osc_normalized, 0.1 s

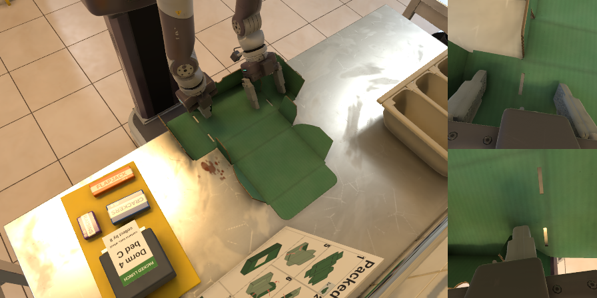R 403 -78 32, 9 20 -97, 2 -98 -20, 0. L 458 113 21, 60 0 -80, -1 -100 0, 93. Base. Camera 839 -371 776, -36 31 -88, 60 80 4

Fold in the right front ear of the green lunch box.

[0.092, -0.042, 0.044, -0.005, -0.088, -0.005, 0.15, 0.000, 0.000, 0.000, 0.000, 0.000, 0.000, -1.00, 0.000, 0.000, 0.000]
